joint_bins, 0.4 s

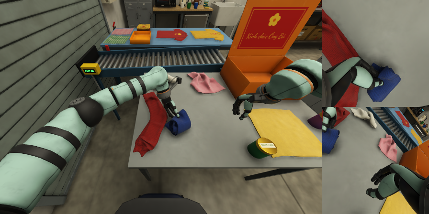R joints 122 97 -111 123 -112 71 -150, 467 -316 119, -31 0 -95, 95 0 -31, 20, tips 13 23 105, 18 56 105, 4 56 105. L joints 89 21 -63 59 137 -108 127, 508 -77 47, -72 -56 -40, -32 -25 91, 2, tips 13 -28 105, 18 -42 105, 3 -42 106. Torso joints 150. Base. Head 0 36. Camera 212 -2 475, 64 0 -77, 0 -100 0

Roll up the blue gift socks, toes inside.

128 128 128 128 128 128 128 64 128 128 128 128 128 128 128 128 128 133 112 131 89 133 120 110 0 128 128 128 128 128 128 128 128 128 128 128 128 128 128 128
